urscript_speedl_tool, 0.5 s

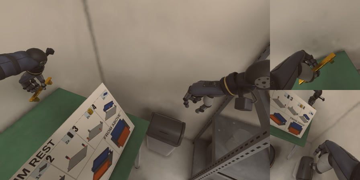R 219 380 287, 0 100 0, -79 0 61, 13, tips 15 27 124, 15 66 125, 6 43 74, -10 40 66, -21 39 60. L -499 455 475, 0 100 0, 99 0 -13, 13, tips 16 -33 124, 21 -61 125, 4 -60 125, -12 -59 122, -27 -57 109. Base. Head 3 45. Camera 616, 0 71 71, 100 0 0

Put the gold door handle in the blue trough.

speedl(in_tool([0.000, 0.000, 0.000, 0.00, 0.00, 0.00]), a=5) # right
rq_move(221) # right
set_thumb([0.000, 0.000, 0.000]) # right
set_index([0.000, 0.000, 0.000]) # right
set_middle([0.000, 0.000, 0.000]) # right
set_ring([0.000, 0.000, 0.000]) # right
set_little([0.000, 0.000, 0.000]) # right
speedl(in_tool([-0.005, 0.004, -0.019, 0.00, 0.00, 0.00]), a=5) # left
rq_move(255) # left
set_thumb([0.000, 0.000, 0.000]) # left
set_index([0.000, 0.000, 0.000]) # left
set_middle([0.000, 0.000, 0.000]) # left
set_ring([0.000, 0.000, 0.000]) # left
set_little([0.000, 0.000, 0.000]) # left
set_base([-0.008, 0.000, 0.011])
set_head([0.00, 0.00])
